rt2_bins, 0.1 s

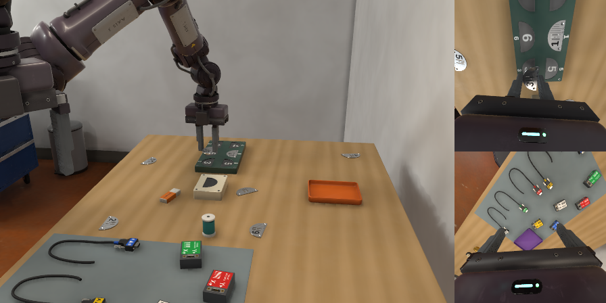R 436 81 298, 0 0 -100, 0 100 0, 110. L 18 678 65, 0 0 -100, 84 55 0, 31. Base. Camera 906 -12 487, -71 61 -36, 66 76 -2

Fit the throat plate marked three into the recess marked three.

0 128 128 128 128 128 128 0 127 128 126 128 128 134 197 128 128 128
